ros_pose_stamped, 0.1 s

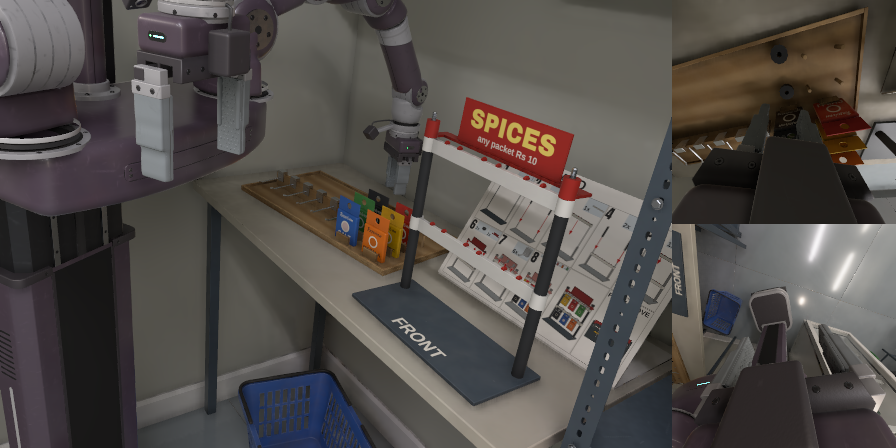R 298 -185 418, 1 1 -100, 0 -100 -1, 94. L 197 649 118, 0 0 -100, 70 -72 0, 41. Base. Camera 652 -611 601, -39 82 -41, 88 47 10
right_pose: {position: {x: 0.2979, y: -0.1851, z: 0.4185}, orientation: {x: -1.000, y: 0.000, z: -0.003, w: 0.003}}
right_gripper: {position: 0.0940}
left_pose: {position: {x: 0.1967, y: 0.6491, z: 0.1183}, orientation: {x: 0.926, y: 0.377, z: 0.001, w: 0.001}}
left_gripper: {position: 0.0411}
base: {forward: 0.0000, left: 0.0000, turn_left: 0.000}

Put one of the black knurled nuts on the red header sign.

right_pose: {position: {x: 0.2979, y: -0.1854, z: 0.4185}, orientation: {x: -1.000, y: 0.000, z: -0.003, w: 0.003}}
left_pose: {position: {x: 0.1983, y: 0.6474, z: 0.1082}, orientation: {x: 0.926, y: 0.377, z: 0.001, w: 0.001}}
